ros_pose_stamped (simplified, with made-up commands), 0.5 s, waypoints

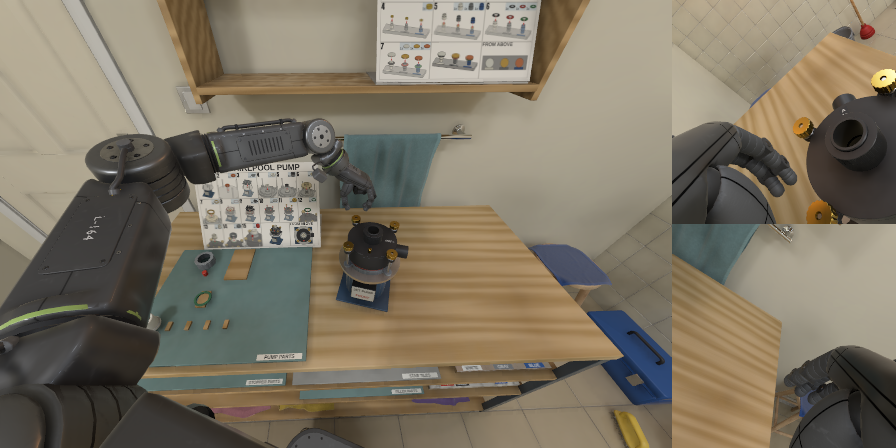R 419 -385 383, 0 0 -100, 100 0 0, 81, tips 13 -10 103, 18 89 104, 3 90 105, -11 90 102, -24 88 86. L 587 116 264, 1 0 -100, -37 93 0, 33, tips 13 -17 104, 20 -62 105, 5 -62 105, -8 -34 55, -18 -33 50. Base. Head 18 42. Camera 133 25 616, 71 23 -67, 31 -95 0
right_pose: {position: {x: 0.4189, y: -0.3846, z: 0.3826}, orientation: {x: -0.707, y: -0.707, z: 0.000, w: 0.001}}
right_gripper: {position: 0.0806}
right_thumb: {thumb_x: 0.0125, thumb_y: -0.0104, thumb_z: 0.1033}
right_index: {index_x: 0.0178, index_y: 0.0890, index_z: 0.1043}
right_middle: {middle_x: 0.0033, middle_y: 0.0896, middle_z: 0.1053}
right_ring: {ring_x: -0.0105, ring_y: 0.0899, ring_z: 0.1022}
right_little: {little_x: -0.0237, little_y: 0.0878, little_z: 0.0858}
left_pose: {position: {x: 0.5869, y: 0.1162, z: 0.2635}, orientation: {x: -0.188, y: 0.982, z: 0.000, w: 0.004}}
left_gripper: {position: 0.0326}
left_thumb: {thumb_x: 0.0129, thumb_y: -0.0166, thumb_z: 0.1041}
left_index: {index_x: 0.0197, index_y: -0.0619, index_z: 0.1050}
left_middle: {middle_x: 0.0049, middle_y: -0.0617, middle_z: 0.1049}
left_ring: {ring_x: -0.0084, ring_y: -0.0337, ring_z: 0.0555}
left_little: {little_x: -0.0177, little_y: -0.0331, little_z: 0.0496}
base: {forward: 0.0000, left: 0.0000, turn_left: 0.000}
head: {pan: 0.313, tilt: 0.731}

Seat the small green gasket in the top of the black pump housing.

right_pose: {position: {x: 0.4188, y: -0.3840, z: 0.3829}, orientation: {x: -0.707, y: -0.707, z: 0.000, w: 0.002}}
left_pose: {position: {x: 0.5342, y: 0.3039, z: 0.2404}, orientation: {x: -0.232, y: 0.973, z: -0.001, w: 0.003}}
left_gripper: {position: 0.0577}
left_thumb: {thumb_x: 0.0129, thumb_y: -0.0043, thumb_z: 0.1041}
left_index: {index_x: 0.0197, index_y: -0.0742, index_z: 0.1050}
left_middle: {middle_x: 0.0049, middle_y: -0.0751, middle_z: 0.1049}
left_little: {little_x: -0.0179, little_y: -0.0331, little_z: 0.0495}
